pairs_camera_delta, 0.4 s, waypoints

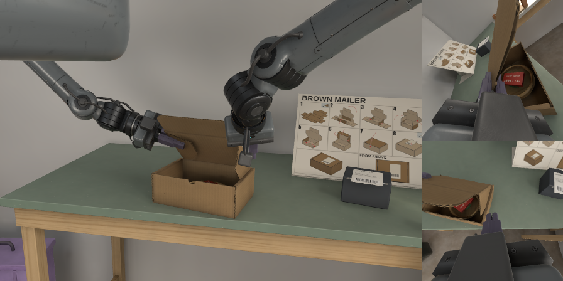R 89 26 784, 12 51 85, 99 -11 -7, 1. L -80 4 939, 94 34 -6, -33 85 -41, 9. Base. Camera 376, 2 -97 -23

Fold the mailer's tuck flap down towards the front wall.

R: position x=-21 y=-87 z=+3 rotation rx=-5.8 ry=-3.7 rz=+17.2 grip=-1 | L: position x=+0 y=+4 z=-2 rotation rx=+1.8 ry=+0.7 rz=-1.0 grip=-4 | base forward=+0 left=+0 turn_left=+0.0
